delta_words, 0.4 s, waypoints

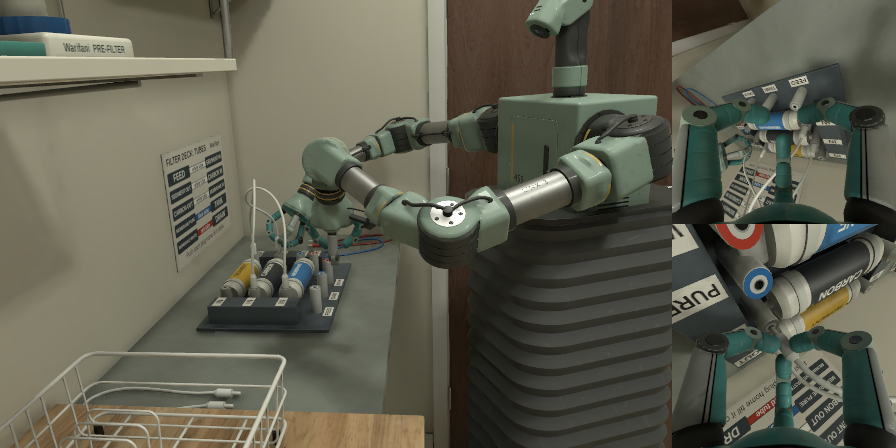R -184 453 1456, -54 74 -41, -56 -68 -48, 13, tips 0 -14 131, 13 7 131, -14 7 130. L -23 378 1141, 2 90 43, -5 43 -90, 32, tips 0 24 133, 21 -13 132, -21 -13 133. Base. Camera 552, -2 27 96, 100 6 0

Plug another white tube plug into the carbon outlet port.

R down 3 away 1 tipaway 0 close 13t500500500i489499493m511498493 L right 0 tipaway 1t500500500i500500501m500500500 B500500500
